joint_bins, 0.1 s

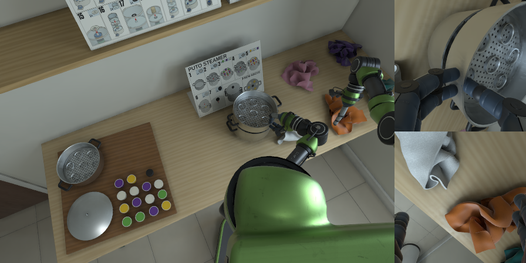R joints -4 58 21 3 -115 4, 696 -173 180, 7 1 -100, 100 0 7, 126, tips 0 -75 146, 12 74 147, -12 74 147. L joints -33 12 85 -71 -90 -97, 570 110 160, 30 41 -86, 50 70 51, 1, tips 0 9 143, 12 -9 144, -12 -9 145. Torso joints 733. Base. Camera 13 306 1131, 41 13 -90, 21 -98 -5

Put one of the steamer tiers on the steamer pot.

128 128 128 128 128 128 255 128 128 128 128 128 128 128 128 128 128 128 126 128 128 129 0 128 128 128 128 128 128 128 128 128 128 128 128 128
